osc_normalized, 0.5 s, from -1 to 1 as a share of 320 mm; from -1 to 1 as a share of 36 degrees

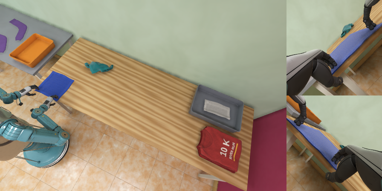R 419 -112 6, 40 6 -92, 91 13 40, 41, tips 15 19 124, 21 75 125, 4 75 125. L 417 105 6, 40 -4 -92, -91 9 -40, 41, tips 15 -19 124, 21 -74 125, 4 -76 125. Base. Camera 232 -999 1296, 43 12 -90, 42 -90 8

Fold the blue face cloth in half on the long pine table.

[-0.011, 0.001, 0.004, 0.024, -0.158, -0.001, 0.46, 0.000, 0.019, 0.000, 0.000, -0.024, 0.000, 0.000, -0.020, 0.001, -0.016, -0.003, 0.004, -0.006, -0.154, -0.002, 0.44, 0.001, -0.013, 0.000, 0.000, 0.020, 0.001, 0.000, 0.021, 0.001, 0.000, 0.000, 0.000]
